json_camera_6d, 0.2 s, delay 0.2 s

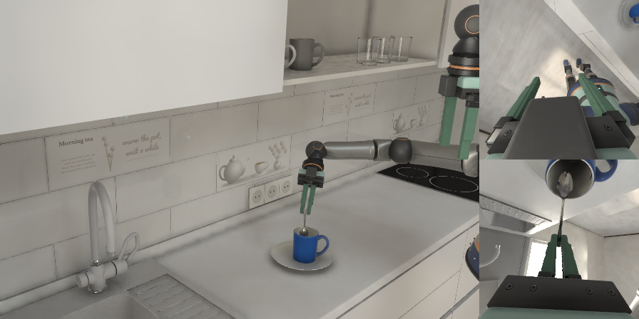R 201 153 1542, -22 80 -56, 97 13 -19, 8. L 414 -26 976, -3 95 30, 1 -30 95, 80. Camera 1701, 3 -95 -30
{"right": {"position": [0.201, 0.153, 1.542], "rotation": [0.078, 0.591, 0.803, 0.972, 0.133, -0.193], "gripper": 0.008}, "left": {"position": [0.414, -0.026, 0.976], "rotation": [-0.999, -0.035, 0.002, 0.013, -0.303, 0.953], "gripper": 0.080}}

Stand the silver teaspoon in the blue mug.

{"right": {"position": [0.201, 0.204, 1.570], "rotation": [0.078, 0.591, 0.803, 0.972, 0.133, -0.193], "gripper": 0.000}, "left": {"position": [0.414, -0.026, 0.976], "rotation": [-0.999, -0.035, 0.002, 0.013, -0.303, 0.953], "gripper": 0.080}}
